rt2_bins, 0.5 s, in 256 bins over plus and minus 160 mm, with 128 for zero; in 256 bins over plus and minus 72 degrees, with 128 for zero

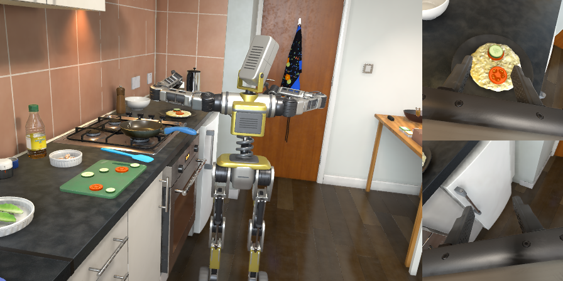R 540 -86 151, 70 44 -56, 53 -85 0, 60. L 555 472 190, 82 15 -56, 17 -98 0, 61. Base. Camera -1959 130 618, 96 3 -29, 5 -100 6

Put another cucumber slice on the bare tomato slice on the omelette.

0 128 128 128 128 128 128 115 128 128 128 128 128 128 113 106 127 133
